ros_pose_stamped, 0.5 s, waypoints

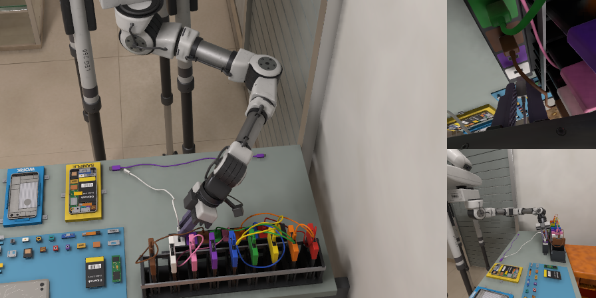R 762 -35 111, 4 -56 -83, 97 -18 17, 15. Base. Camera 1721 -283 1624, -60 22 -77, 31 95 3
pose: {position: {x: 0.7622, y: -0.0355, z: 0.1114}, orientation: {x: 0.750, y: 0.592, z: -0.165, w: 0.244}}
gripper: {position: 0.0147}
base: {forward: 0.0000, left: 0.0000, turn_left: 0.000}

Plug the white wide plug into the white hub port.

pose: {position: {x: 0.7617, y: -0.0348, z: 0.1001}, orientation: {x: 0.750, y: 0.592, z: -0.165, w: 0.244}}
gripper: {position: 0.0000}
